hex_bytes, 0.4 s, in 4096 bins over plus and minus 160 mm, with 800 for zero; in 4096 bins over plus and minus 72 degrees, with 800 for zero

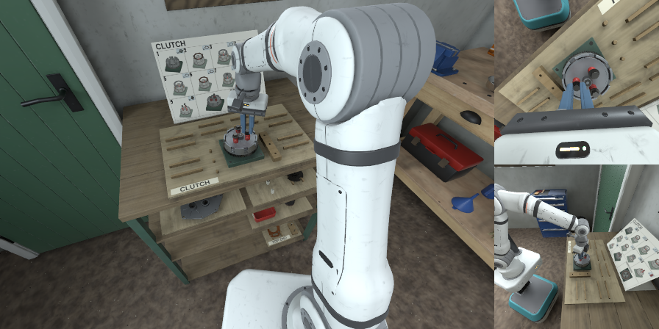R 1 452 545, 0 100 -1, -98 0 21, 12. Camera 569, 0 76 66, 100 0 0

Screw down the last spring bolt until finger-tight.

7FD7FC7FC8028018A1FFF
